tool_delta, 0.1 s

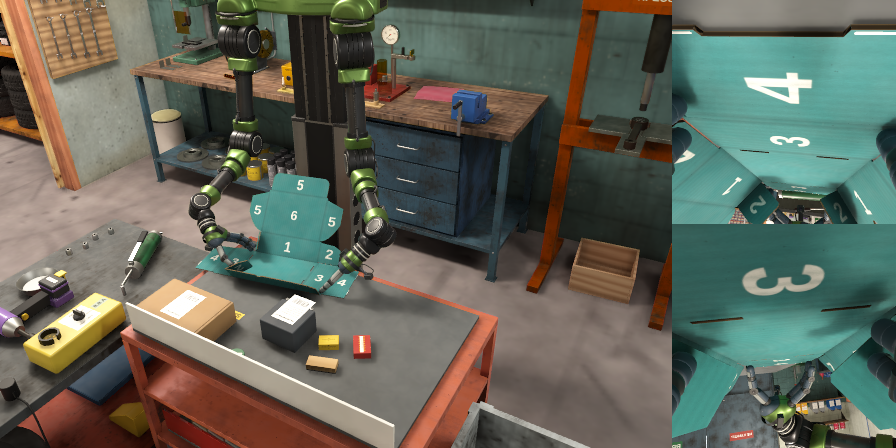R -366 1102 1633, 77 60 -21, 29 -3 96, 110, tips 0 -66 146, 12 61 147, -12 61 147. L -55 1116 1514, -52 78 35, -51 5 -86, 119, tips 0 69 146, 12 -67 146, -12 -67 147. Base. Camera 1968, -2 52 86, 100 4 0

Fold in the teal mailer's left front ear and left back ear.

R513500483489506495493t500504500i500496500m500496500 L503500507501500500498t500502500i500507502m500500500 B500500500
